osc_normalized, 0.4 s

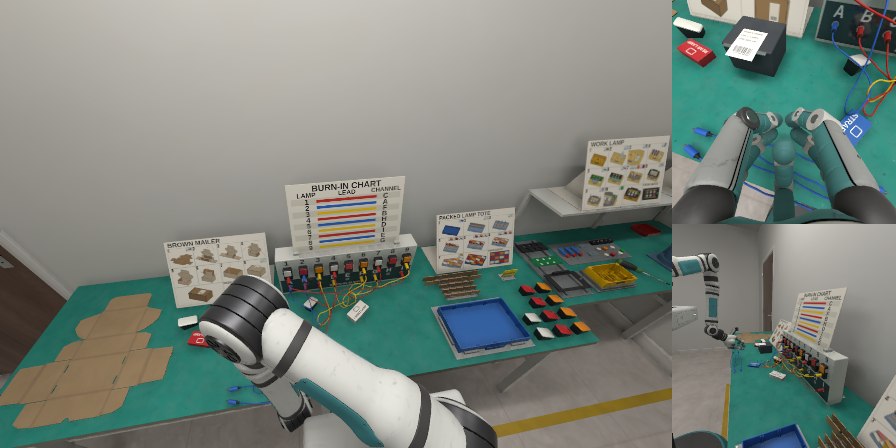R 407 307 107, 75 24 -62, -29 -71 -64, 20, tips 0 -17 146, 16 -5 147, 9 13 146, 12 -17 93, -15 -5 147. Base. Camera 25 177 1009, 76 -12 -64, -16 -99 0

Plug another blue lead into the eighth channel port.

[0.117, -0.062, 0.009, 0.015, 0.000, -0.764, 0.75, 0.000, 0.000, 0.000, 0.000, 0.000, 0.000, 0.000, 0.000, 0.000, 0.000, 0.000, 0.000, 0.000, 0.000, 0.000, 0.000, 0.000, 0.000]
